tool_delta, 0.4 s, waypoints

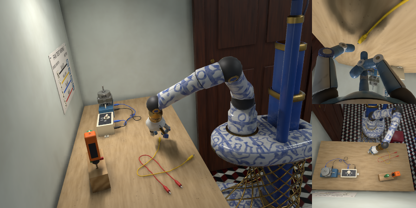R -62 621 1092, -7 85 52, -100 -8 -1, 20, tips 0 -33 142, -18 -10 95, 1 0 140. Base. Camera 664, -4 39 92, 100 10 0

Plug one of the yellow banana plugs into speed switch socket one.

R521498523504499507499t500500500i500500501m500500500
